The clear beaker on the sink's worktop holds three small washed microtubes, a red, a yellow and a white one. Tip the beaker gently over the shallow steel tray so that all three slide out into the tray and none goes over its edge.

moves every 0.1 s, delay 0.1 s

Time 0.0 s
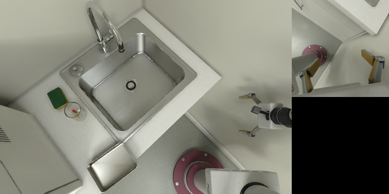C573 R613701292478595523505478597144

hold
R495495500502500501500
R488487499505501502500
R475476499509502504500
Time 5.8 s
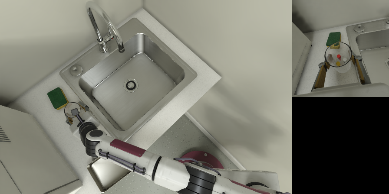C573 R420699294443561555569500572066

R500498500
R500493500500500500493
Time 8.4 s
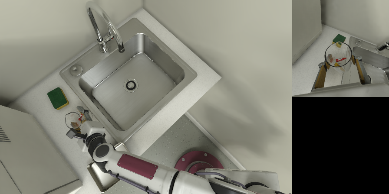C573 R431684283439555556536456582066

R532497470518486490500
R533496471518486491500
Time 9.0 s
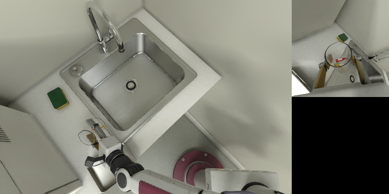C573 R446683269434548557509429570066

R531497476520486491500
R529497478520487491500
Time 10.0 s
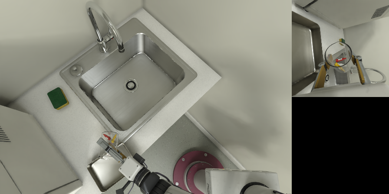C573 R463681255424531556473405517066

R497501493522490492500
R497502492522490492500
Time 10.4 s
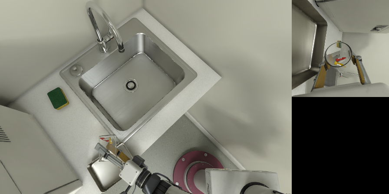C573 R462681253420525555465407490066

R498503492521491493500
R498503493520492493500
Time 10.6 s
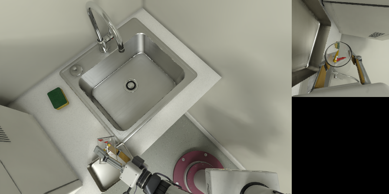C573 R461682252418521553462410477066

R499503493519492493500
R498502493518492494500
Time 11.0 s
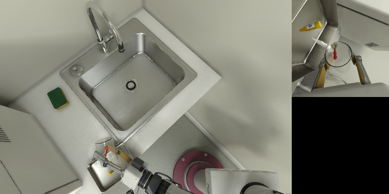C573 R461682249415516549459421455066

R500502493518493494500
R500502494517493494500
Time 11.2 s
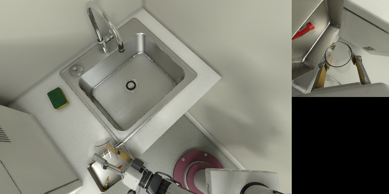C573 R461683248413514547458427446066

R500501494515494495500
R500501496512495495500
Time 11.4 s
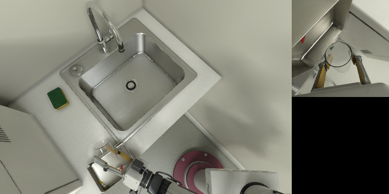C573 R461683247412513545458434438066

R501500497508496497500
hold
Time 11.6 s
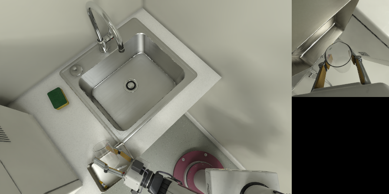C573 R461683247411512544459439432066

hold
hold
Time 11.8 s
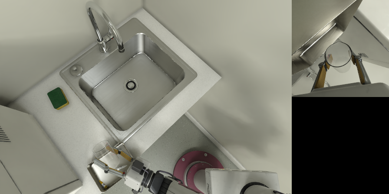C573 R461683246410512543459441430066

hold
R499500501497502501500
R499500502493503502500
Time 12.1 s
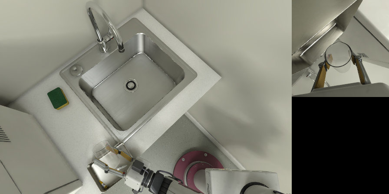C573 R461683246410512543459441430066

R499499504488506504500
R500498506483507506500
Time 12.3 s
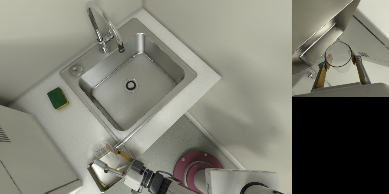C573 R461683247411513544459438433066

R500497508480509507500
R501497509479509508500
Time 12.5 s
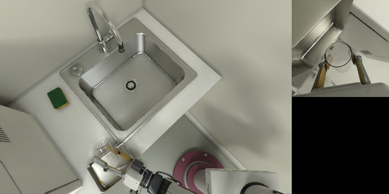C573 R461683248412514546458431441066

R501497509478510508500
R502497509478510508500
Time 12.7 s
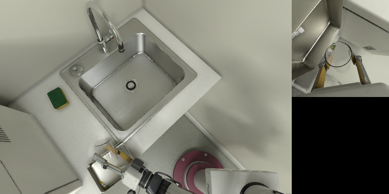C573 R461683249414516549459423452066

R502497509477510508500
R502497509477510508500
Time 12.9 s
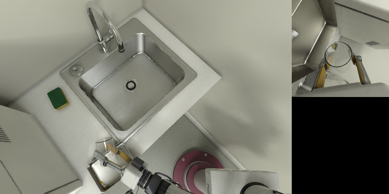C573 R461682250416518551460416464066

R502497508478509508500
R502497508478510508500
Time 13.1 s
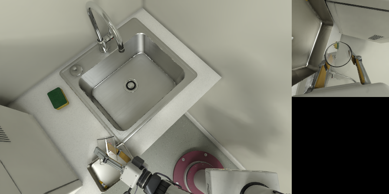C573 R461682252418521553462410477066

R503498507478510508500
R503498507477510508500
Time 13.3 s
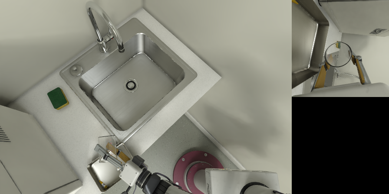C573 R462681253420524555465407490066

R503498507477510508500
R502499507478510508500
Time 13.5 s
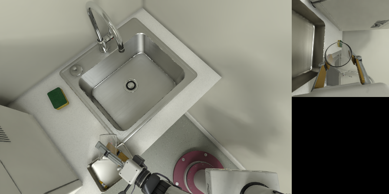C573 R462681254422528556469405504066

R499500509478510508500
R495501510478510508500
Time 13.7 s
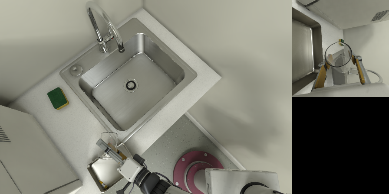C573 R463681255424531557474405518066

R490501513478511508500
R486502514478511508500
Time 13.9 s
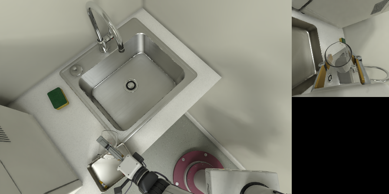C573 R462681257426535557480407530066

R481502516479512508500
R477502518479512508500
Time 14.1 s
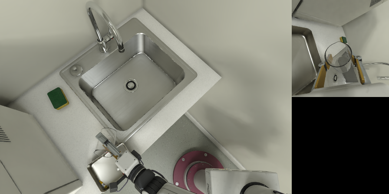C573 R459681259428539557486411542066

R474502520480512508500
R471502522480513508500
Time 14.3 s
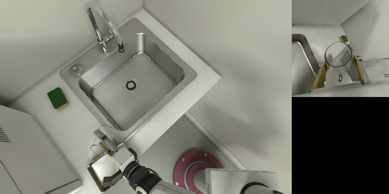C573 R456682262430542557493416553066

R469502524480513509500
R467502525480514509500
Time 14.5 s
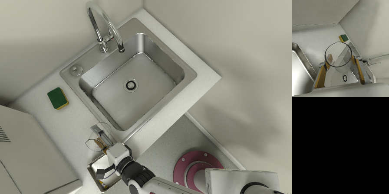C573 R451682266432546557500422563066

R466503527480514510500
R465503528481514510500
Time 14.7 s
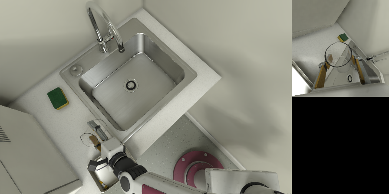C573 R446683270434549557509430570066

R466503528482514510500
R468503527483513510500
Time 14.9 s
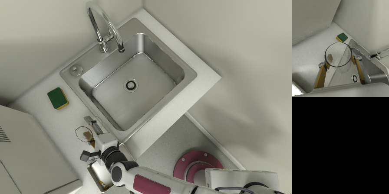C573 R440683274436552557519438576066

R469503528483514510500
R470503529483514510500
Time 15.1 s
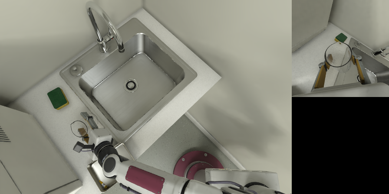C573 R435684279438554557527447580066

R471503527482515511500
R474504526482515511500
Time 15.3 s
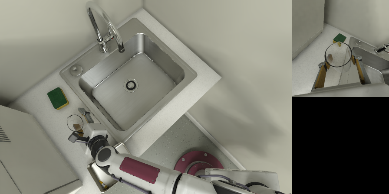C573 R431684283440556557536456582066

R477504524482515512500
R480504522483515512500
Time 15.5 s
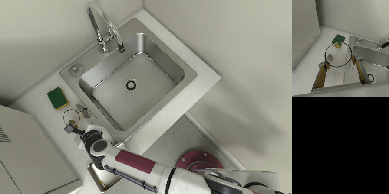C573 R426685288441559556548470582066

R483504518484516512500
R486505514484516512500
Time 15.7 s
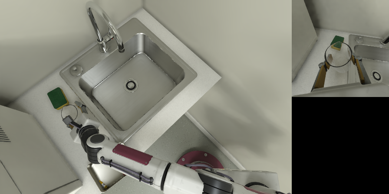C573 R423686291442560555554478581066

R491511510486514511500
R494518507489511509500
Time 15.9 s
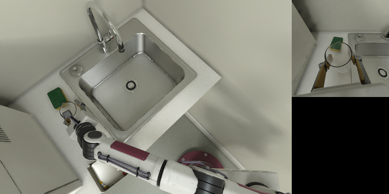C573 R421687293443561555563489577066

R497524504493507506500
R498527502496504504500
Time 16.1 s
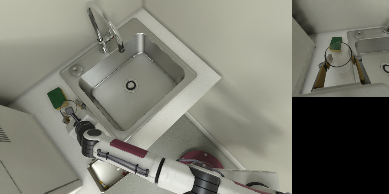C573 R420690294443562555567497574066

R500525500
R500522499
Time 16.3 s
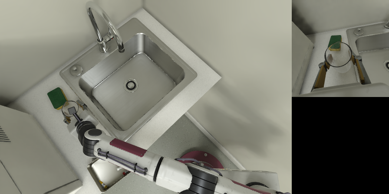C573 R420694295443562555569500572066

R500514499
hold
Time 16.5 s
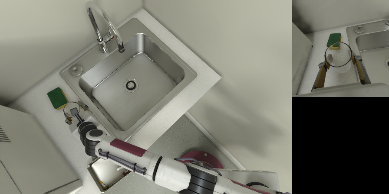C573 R420698294443561555569500572066

hold
hold
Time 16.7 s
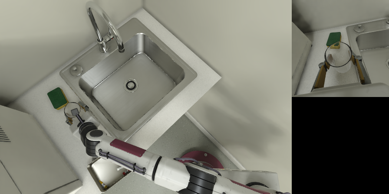C573 R420698294443561555569500572066

R500500500500500500540
R500500500500500500540
R500500500500500500540
R501500500500500500540
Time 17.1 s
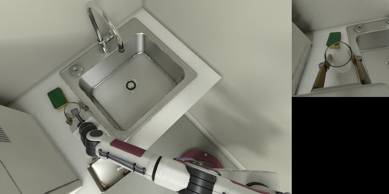C573 R420698294443561555569500572066

R501500500500500500540
R501500500500500500540
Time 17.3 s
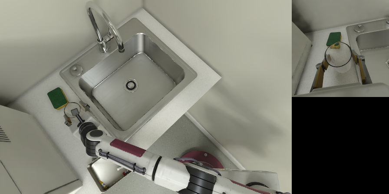C573 R420698294443561555569500572105

R500501500500500500539
hold
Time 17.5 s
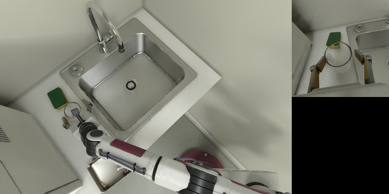C573 R420699294443561555569500572106

hold
R500500500
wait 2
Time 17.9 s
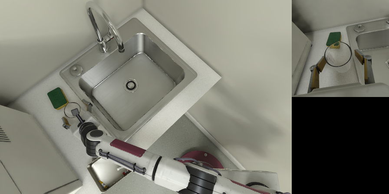C573 R420699294443561555569500572106

hold
hold
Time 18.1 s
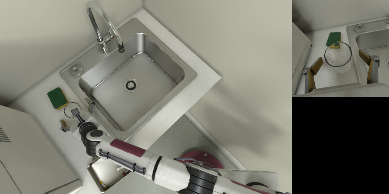C573 R420699294443561555569500572143

hold
R504495496
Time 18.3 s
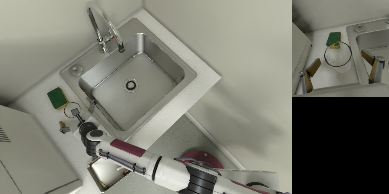C573 R420699294443561555569500572144

R510489490
R518479480
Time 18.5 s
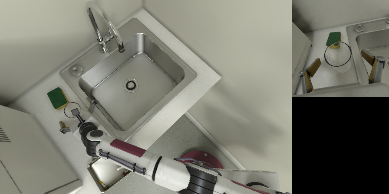C573 R421698294443561555569500572144

R524470471
R529464463
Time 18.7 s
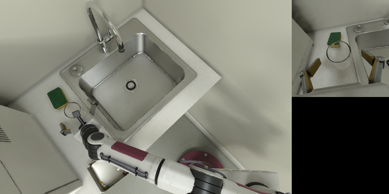C573 R423695291443561555569500572144

R531460458
R531460453
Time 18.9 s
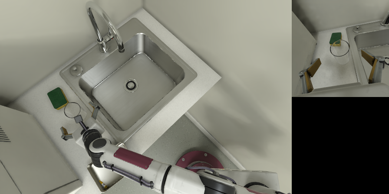C573 R428689285442561555569500572144

R529460452
R526463452
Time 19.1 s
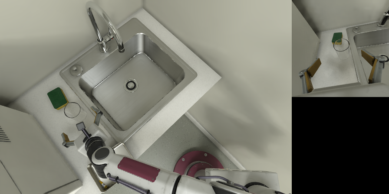C573 R433683278442561555569500572144

R522466455
R517472461
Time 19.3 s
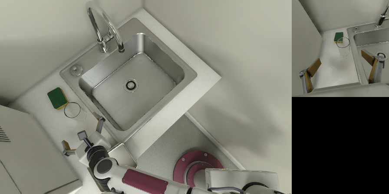C573 R437676270442561555569500572144

R512479470
R507487481
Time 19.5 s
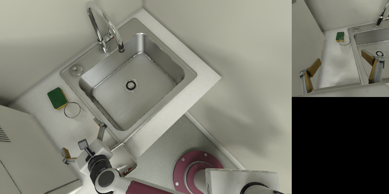C573 R439672264442561555569500572144

hold
hold
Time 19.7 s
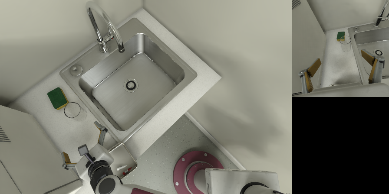C573 R441670261443561555569500572144

hold
hold
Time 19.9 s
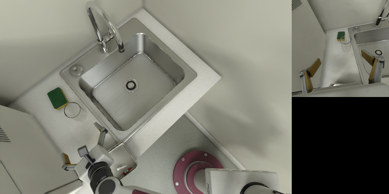C573 R441670260443561555569500572144

hold
hold
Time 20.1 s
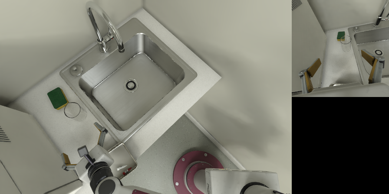C573 R441670260443561555569500572144

hold
hold
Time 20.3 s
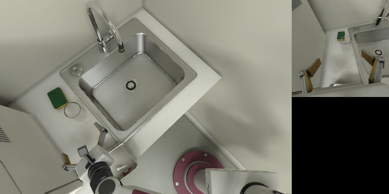C573 R441670260443561555569500572144

hold
hold
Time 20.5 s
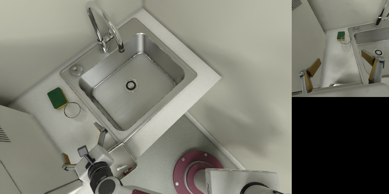C573 R441670260443561555569500572144

done
